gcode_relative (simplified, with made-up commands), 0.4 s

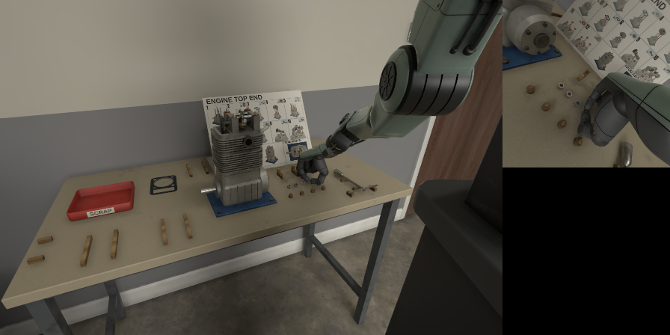R 590 79 764, 0 0 -100, 75 66 0, 1, tips 22 41 128, 24 68 131, 8 54 76, -14 51 68. Base. Camera -214 221 1218, 89 7 -45, 8 -100 -1

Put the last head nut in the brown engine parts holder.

G91 G1 X0.0 Y0.0 Z0.0 A0.0 B0.0 C0.0 S5.1
M100 (thumb) -0.8 -6.8 1.4
M100 (index) -0.9 6.9 1.7
